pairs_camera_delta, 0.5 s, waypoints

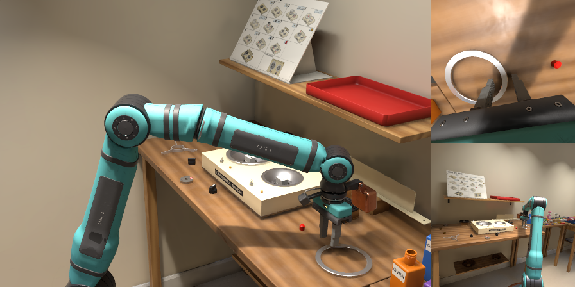R 315 262 1443, 0 93 38, -46 -33 82, 38. Base. Camera 826, -1 -93 -38

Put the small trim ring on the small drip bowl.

position x=+0 y=+21 z=+10 | base forward=+0 left=+0 turn_left=+0.0
